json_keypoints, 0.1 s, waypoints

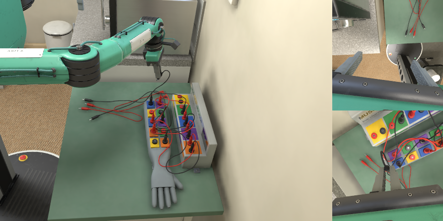R 646 200 205, 21 1 -98, -7 -100 -3, 11. L 321 329 411, 0 0 -100, 0 -100 0, 110. Camera 731 -821 931, -2 74 -67, 99 12 10
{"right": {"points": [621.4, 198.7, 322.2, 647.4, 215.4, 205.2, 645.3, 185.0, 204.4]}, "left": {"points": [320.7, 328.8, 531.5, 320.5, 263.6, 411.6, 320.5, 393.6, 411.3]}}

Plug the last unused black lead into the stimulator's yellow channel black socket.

{"right": {"points": [672.4, 194.6, 309.1, 717.7, 204.5, 197.9, 716.5, 184.6, 197.5]}, "left": {"points": [320.8, 328.5, 531.0, 320.7, 263.4, 411.1, 320.7, 393.4, 411.0]}}
